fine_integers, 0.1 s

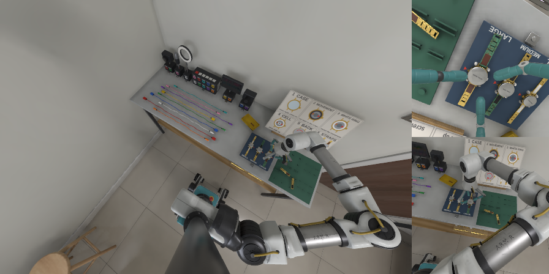R 528 -245 52, 1 0 -100, 10 99 0, 45, tips 0 -29 168, 26 14 167, -25 15 168. Base. Camera 136 19 952, 31 18 -93, 49 -87 -1
52791,-24498,5238,1573,31310,0,4537,0,-2889,16752,2558,1436,16741,-2494,1486,16769,0,0,0

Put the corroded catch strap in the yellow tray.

52726,-24458,5333,1586,31330,0,4565,0,-2944,16805,2561,1448,16731,-2442,1567,16761,-7,7,0
